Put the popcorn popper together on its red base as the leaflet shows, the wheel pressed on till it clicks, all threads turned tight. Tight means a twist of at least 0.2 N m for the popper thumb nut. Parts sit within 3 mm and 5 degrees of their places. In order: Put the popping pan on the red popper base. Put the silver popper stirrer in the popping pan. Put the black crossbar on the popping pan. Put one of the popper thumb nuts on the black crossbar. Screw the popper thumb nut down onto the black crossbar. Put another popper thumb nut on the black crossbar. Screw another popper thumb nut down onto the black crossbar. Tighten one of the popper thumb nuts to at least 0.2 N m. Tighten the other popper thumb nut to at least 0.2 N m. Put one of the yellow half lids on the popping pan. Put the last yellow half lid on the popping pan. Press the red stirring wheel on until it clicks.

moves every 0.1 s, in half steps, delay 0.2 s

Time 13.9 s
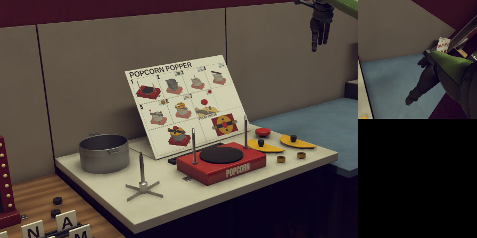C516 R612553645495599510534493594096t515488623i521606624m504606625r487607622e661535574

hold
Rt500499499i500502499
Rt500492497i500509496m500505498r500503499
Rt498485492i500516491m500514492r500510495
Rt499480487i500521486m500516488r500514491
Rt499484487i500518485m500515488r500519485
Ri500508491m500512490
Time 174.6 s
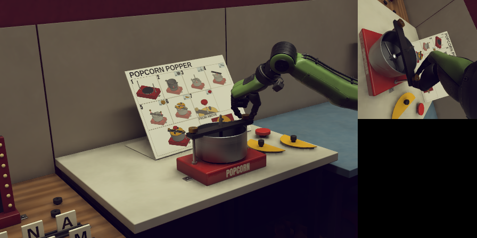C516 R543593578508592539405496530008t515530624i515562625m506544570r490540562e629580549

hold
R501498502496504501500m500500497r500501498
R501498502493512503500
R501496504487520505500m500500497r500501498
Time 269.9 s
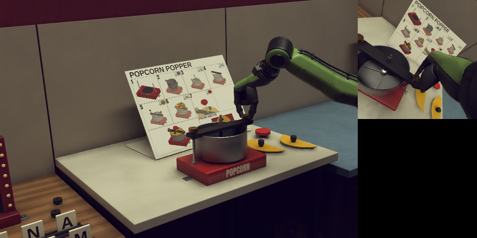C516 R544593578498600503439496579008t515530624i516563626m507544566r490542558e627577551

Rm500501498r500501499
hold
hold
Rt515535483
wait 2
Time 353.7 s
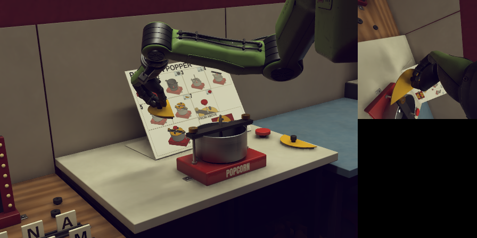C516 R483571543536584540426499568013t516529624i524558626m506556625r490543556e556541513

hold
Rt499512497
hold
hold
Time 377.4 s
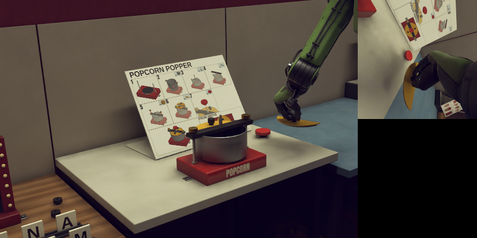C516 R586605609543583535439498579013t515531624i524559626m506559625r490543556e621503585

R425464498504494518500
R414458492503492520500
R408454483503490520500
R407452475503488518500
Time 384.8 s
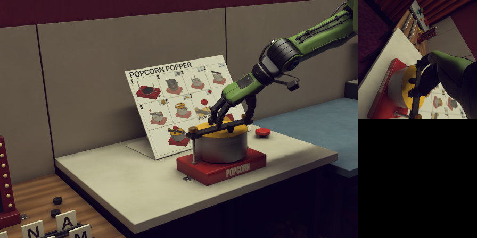C516 R532587552484590541404496471075t515502625i524591626m506592625r490540566e623523577

R500464500500510500500
R501478497
hold
hold
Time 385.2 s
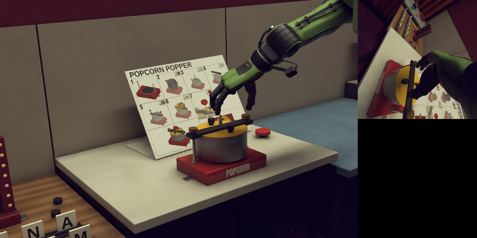C516 R532579552487590542403497477076t514501624i524592626m506592625r490540566e618516581

hold
hold
hold
R498500501
hold
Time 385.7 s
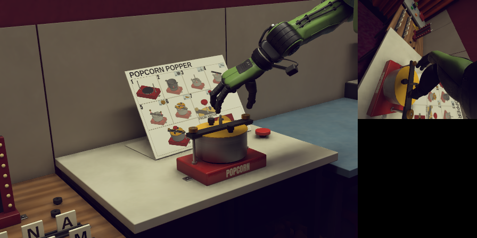C516 R532579552487590542403497478076t514501624i524592626m506592625r490540566e617515582

hold
R500500500
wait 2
B500500496
R500500500 B500500485
B500500469
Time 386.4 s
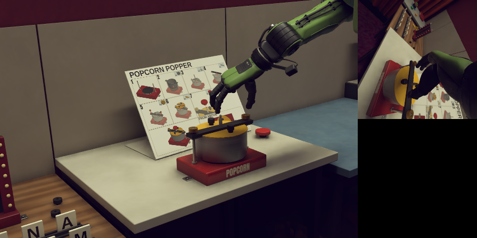C516 R532579552487590542403497478076t515501624i524592626m506592625r490540566e617515582

R503500501 B500500453
B500500440
B500500431
B500500427
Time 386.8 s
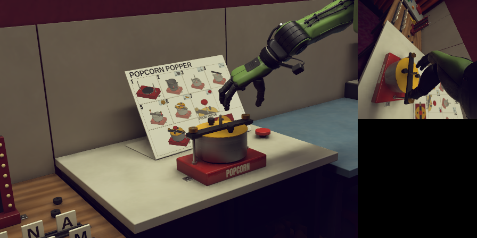C516 R541579560492590543401497487076t515501624i524592626m506592625r490540566e626515582

B500500427
B500500432
B500500440
B500500452
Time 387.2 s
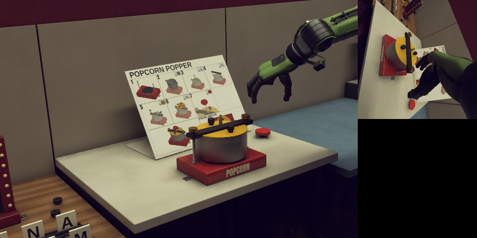C516 R566579574502590544401497511076t515501624i524592626m506592625r490540566e656515575

B500500466
B500500483
hold
R497500499
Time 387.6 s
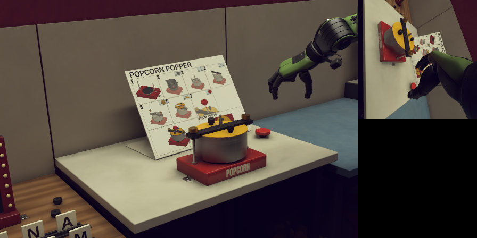C516 R578579579507590544402497521076t515501624i524592626m506592625r490540566e668515570

hold
hold
hold
R494508517498506505500
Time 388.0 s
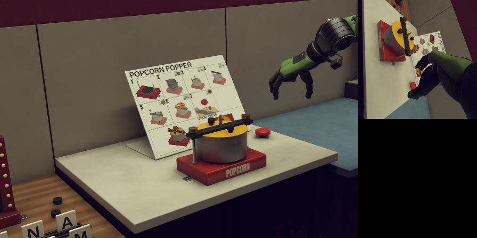C516 R577579578507590544402497521076t515501624i524592626m506592625r490540566e668515569

R487520535495512510500
R484530553493516515500
R481534565492520520500
R480536572491522522500
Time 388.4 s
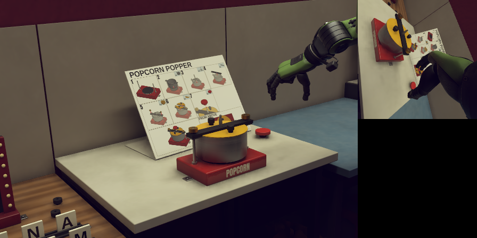C516 R575583585504591540404491528076t515501624i524592626m506592625r490540566e667518568

R482538571489522523500
R485536570489522523500
R487536569488522526500
R488538566488522526500
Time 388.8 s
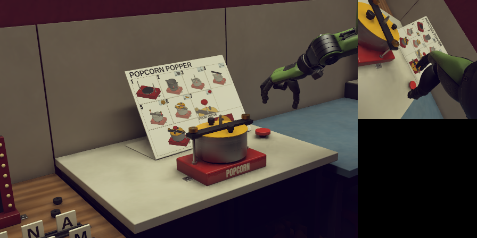C516 R572590597496594534411481542076t515501624i524592626m506592625r490540566e666523566

R492538563488520526500
R494538558488520524500
R495538555488520524500
R497538550486520525500
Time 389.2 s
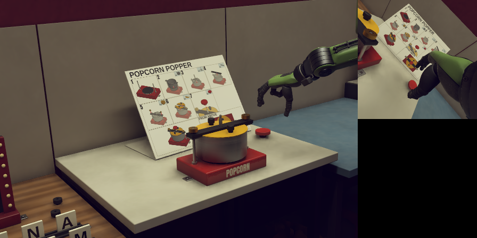C516 R570599612482595526425470559076t515501624i524592626m506592625r490540566e662533562

R498538546486518525500
R498538539488518524500
R499538532487516522500
R501530525490512519500
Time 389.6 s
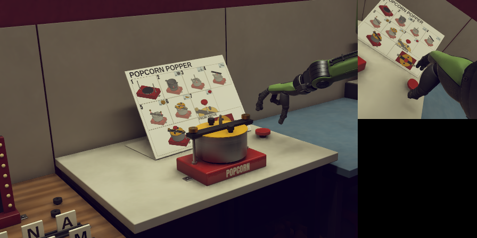C516 R569606620470593520438465570076t515501624i524592626m506592625r490540566e658539559

R500522517492510514500
R499512509495506508500
hold
hold
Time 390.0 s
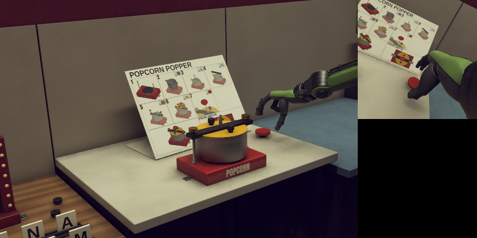C516 R569612624460590516449463578076t515501624i524592626m506592625r490540566e652545557

hold
R498502511500508496500
R496506523499516492500
R494510530496522489500
R495512532493528486500
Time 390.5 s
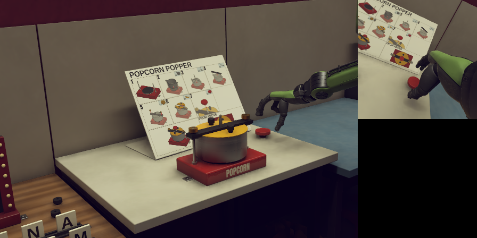C516 R569612626462591517452464580076t515501624i524592626m506592625r490540566e650546557

R494510530492530484500
R493508528490530485500
R493504522488530485500
R493502515487530483500
